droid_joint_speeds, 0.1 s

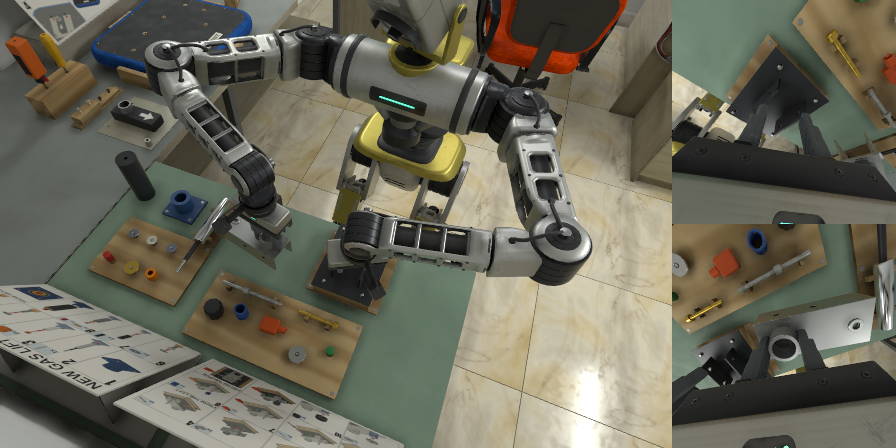R joints 102 42 -104 113 -84 81 -104, 400 -149 903, 0 0 -100, -13 -99 0, 38. L joints 91 27 -96 104 -77 80 -71, 368 36 888, -20 -14 -97, 56 -83 0, 45. Torso joints 358. Base. Camera 766 188 1665, -51 -25 -83, -45 89 1

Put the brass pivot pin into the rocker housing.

[0.19, -0.28, 0.17, -0.03, 0.27, 0.14, 1.37, 0.75, -0.33, 0.36, 0.16, -0.54, 0.34, -0.45, 0.40, 0.81, -0.005, 0.000, 0.000, 0.00]
